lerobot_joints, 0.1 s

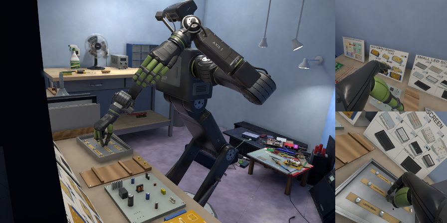R joints 31 13 -55 108 3 -91 52, 446 -6 28, 1 0 -100, 100 8 1, 0, tips 15 38 124, 17 53 126, 6 43 74, -9 40 66, -21 39 60. L joints 65 76 -25 126 72 -93 91, 437 329 388, 36 -42 -83, -76 -65 1, 96, tips 15 12 123, 21 -106 124, 4 -106 125, -13 -107 122, -28 -104 102. Torso joints 409. Base. Camera 830 1024 513, -55 -78 -29, -82 57 5
{"right_j1.pos": 30.7, "right_j2.pos": 12.8, "right_j3.pos": -55.0, "right_j4.pos": 107.9, "right_j5.pos": 3.4, "right_j6.pos": -91.3, "right_j7.pos": 52.4, "right_grip.pos": 0, "right_thumb_x.pos": 14.8, "right_thumb_y.pos": 38.3, "right_thumb_z.pos": 124.4, "right_index_x.pos": 16.5, "right_index_y.pos": 53.5, "right_index_z.pos": 125.6, "right_middle_x.pos": 5.8, "right_middle_y.pos": 43.3, "right_middle_z.pos": 73.8, "right_ring_x.pos": -9.5, "right_ring_y.pos": 39.9, "right_ring_z.pos": 66.2, "right_little_x.pos": -21.2, "right_little_y.pos": 39.4, "right_little_z.pos": 59.7, "left_j1.pos": 65.0, "left_j2.pos": 76.4, "left_j3.pos": -25.5, "left_j4.pos": 125.6, "left_j5.pos": 72.3, "left_j6.pos": -93.5, "left_j7.pos": 91.2, "left_grip.pos": 100, "left_thumb_x.pos": 15.0, "left_thumb_y.pos": 12.0, "left_thumb_z.pos": 123.1, "left_index_x.pos": 21.1, "left_index_y.pos": -105.7, "left_index_z.pos": 124.2, "left_middle_x.pos": 4.0, "left_middle_y.pos": -106.2, "left_middle_z.pos": 125.3, "left_ring_x.pos": -12.5, "left_ring_y.pos": -106.9, "left_ring_z.pos": 121.5, "left_little_x.pos": -28.1, "left_little_y.pos": -104.4, "left_little_z.pos": 102.2, "t1.pos": 409.2, "forward.pos": 0.0, "left.pos": 0.0, "turn_left.pos": 0.0}

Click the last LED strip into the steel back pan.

{"right_j1.pos": 29.9, "right_j2.pos": 13.2, "right_j3.pos": -55.4, "right_j4.pos": 107.2, "right_j5.pos": 2.8, "right_j6.pos": -89.9, "right_j7.pos": 52.6, "right_grip.pos": 1, "right_thumb_x.pos": 15.4, "right_thumb_y.pos": 43.5, "right_thumb_z.pos": 122.2, "right_index_x.pos": 17.1, "right_index_y.pos": 48.6, "right_index_z.pos": 123.5, "right_middle_x.pos": 6.3, "right_middle_y.pos": 43.3, "right_middle_z.pos": 71.3, "right_ring_x.pos": -9.5, "right_ring_y.pos": 40.4, "right_ring_z.pos": 63.8, "right_little_x.pos": -21.2, "right_little_y.pos": 39.4, "right_little_z.pos": 57.7, "left_j1.pos": 65.0, "left_j2.pos": 76.3, "left_j3.pos": -25.5, "left_j4.pos": 125.5, "left_j5.pos": 72.2, "left_j6.pos": -93.5, "left_j7.pos": 91.1, "left_grip.pos": 100, "left_thumb_x.pos": 15.0, "left_thumb_y.pos": 11.9, "left_thumb_z.pos": 123.1, "left_index_x.pos": 21.1, "left_index_y.pos": -105.6, "left_index_z.pos": 124.2, "left_middle_x.pos": 4.0, "left_middle_y.pos": -106.2, "left_middle_z.pos": 125.3, "left_ring_x.pos": -12.6, "left_ring_y.pos": -106.9, "left_ring_z.pos": 121.5, "left_little_x.pos": -28.2, "left_little_y.pos": -104.4, "left_little_z.pos": 102.2, "t1.pos": 409.1, "forward.pos": 0.1, "left.pos": 0.0, "turn_left.pos": 0.0}
